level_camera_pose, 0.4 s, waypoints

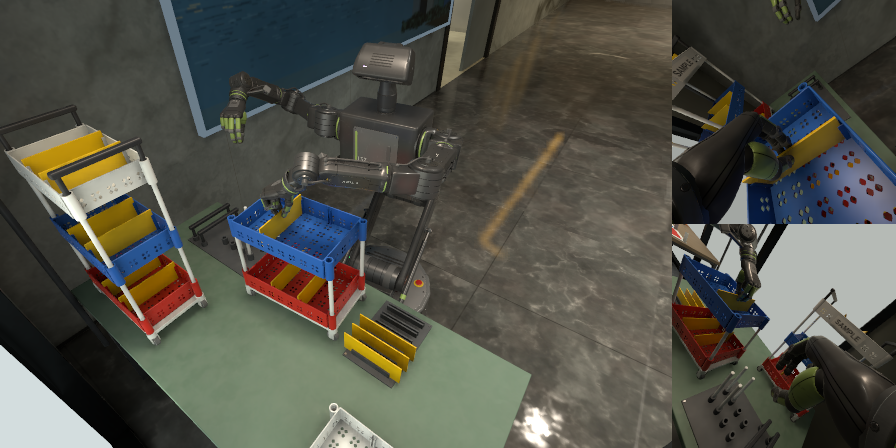R -357 599 1187, -3 92 -39, -7 -39 -92, 25, tips 15 27 124, 24 67 125, 6 67 125, -10 41 66, -21 40 59. L -174 656 835, -6 100 1, 84 6 -55, 0, tips 16 -40 124, 24 -54 125, 7 -54 125, -10 -43 56, -22 -42 51. Base. Camera 1002, -2 64 76, 100 2 0
R411650547497592461493461408025t500500500i500500500m500500500r500500500l500500500 L456664459494600501584506445000t500500500i500500500m500500500r500500500l500500500 B500500500

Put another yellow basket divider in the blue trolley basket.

Ri500501500m500501500r500500499 L456662459494600501584506445011t500507500i500493500m500492500r500501502l501501501
